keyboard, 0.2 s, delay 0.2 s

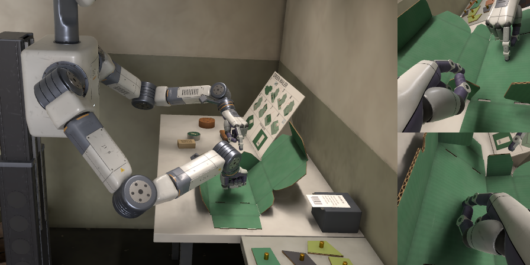R 143 736 1399, 10 99 4, 26 -6 96, 0, tips 32 78 94, 29 110 122, 5 40 64, -10 38 59, -22 38 54. L 162 657 1640, 0 96 -28, -59 22 78, 0, tips 32 -78 94, 28 -110 121, 5 -40 64, -10 -38 59, -22 -38 55. Base. Camera 745, 2 35 94, 100 -5 0

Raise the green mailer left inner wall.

-
